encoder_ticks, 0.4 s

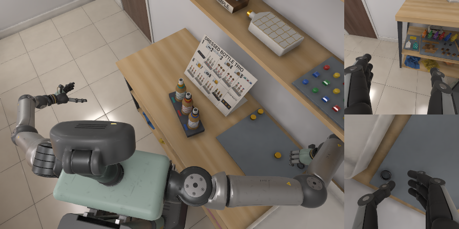R joints 92 86 -113 55 -71 13 -24, 341 -764 90, 4 1 -100, 8 100 1, 27, tips 0 -23 145, 23 22 147, 0 22 146, -23 22 147. L joints 19 57 -13 43 -58 28 100, 564 575 19, 69 -45 -56, -58 -81 -6, 126, tips 0 76 145, 23 -74 146, 0 -73 147, -23 -74 147. Torso joints 751. Base. Camera -6 -199 1155, 42 10 -90, 19 -98 -3
3099,3024,758,2676,1241,2201,1777,27,0,-23,145,23,22,147,0,22,146,-23,22,147,2264,2699,1899,2532,1385,2365,3186,126,0,76,145,23,-74,146,0,-73,147,-23,-74,147,751,0,0,2048

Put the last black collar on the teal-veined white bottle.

3096,3023,757,2671,1243,2207,1774,28,0,-24,145,23,22,147,0,22,146,-23,22,147,2250,2700,1914,2547,1387,2358,3190,126,0,75,145,23,-74,147,0,-73,147,-23,-74,147,751,-5,-10,2062
